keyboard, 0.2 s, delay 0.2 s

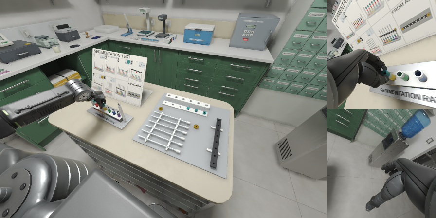R 475 281 69, 0 100 0, 85 0 53, 81, tips 13 -10 103, 18 89 104, 3 90 105, -11 90 102, -24 88 86. L -343 450 492, -3 100 5, 10 6 -99, 11, tips 13 -28 104, 21 -52 106, 5 -50 104, -8 -36 47, -18 -35 43. Base. Head 29 45. Camera 1397, 0 70 71, 100 0 0

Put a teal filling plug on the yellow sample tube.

L> a1 x11 thumb 0 -4 -1 index -1 2 -1 middle 0 2 0
